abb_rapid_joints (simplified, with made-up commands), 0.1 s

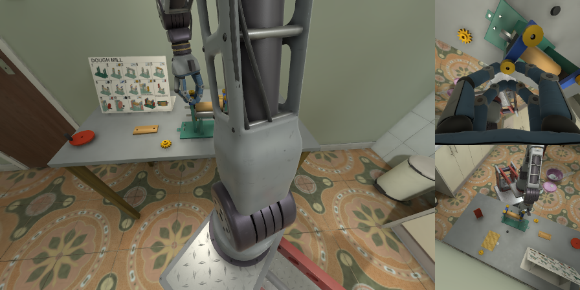R joints 28 13 108 -3 69 75, 689 -217 191, -17 4 -99, -21 -98 0, 21, tips 18 -18 147, 18 19 147, -18 6 146, -18 -6 146. Torso joints 308. Base. Head -51 47. Camera 291 128 480, 43 -53 -73, -78 -62 0
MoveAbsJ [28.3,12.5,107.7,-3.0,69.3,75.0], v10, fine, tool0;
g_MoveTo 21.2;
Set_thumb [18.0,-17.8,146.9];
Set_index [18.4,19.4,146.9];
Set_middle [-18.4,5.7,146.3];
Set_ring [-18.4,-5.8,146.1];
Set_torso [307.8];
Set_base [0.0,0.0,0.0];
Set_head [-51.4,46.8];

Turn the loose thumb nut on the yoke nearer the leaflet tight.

MoveAbsJ [29.6,12.7,107.6,1.0,69.6,95.2], v200, fine, tool0;
g_MoveTo 3.5;
Set_thumb [18.4,14.4,128.9];
Set_index [18.4,-25.6,118.3];
Set_middle [-18.4,-35.2,113.3];
Set_ring [-18.4,35.1,113.6];
Set_head [-51.3,46.8];
